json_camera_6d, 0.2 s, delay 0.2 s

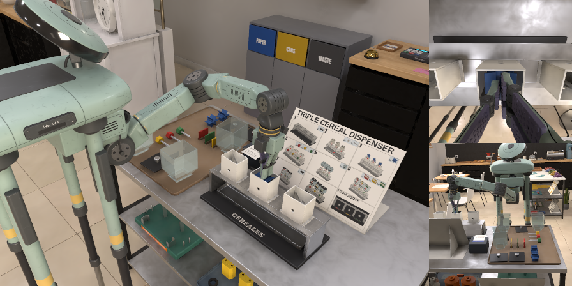R 161 91 1128, 0 84 54, 68 39 -61, 2. Base. Camera 892, 0 -84 -54
{"arm": {"position": [0.161, 0.091, 1.128], "rotation": [0.731, -0.363, 0.578, 0.683, 0.395, -0.615], "gripper": 0.002}, "base": [0.000, 0.000, 0.000]}

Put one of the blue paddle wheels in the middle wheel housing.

{"arm": {"position": [0.161, 0.109, 1.141], "rotation": [0.730, -0.363, 0.579, 0.683, 0.393, -0.615], "gripper": 0.000}, "base": [0.000, 0.000, 0.000]}
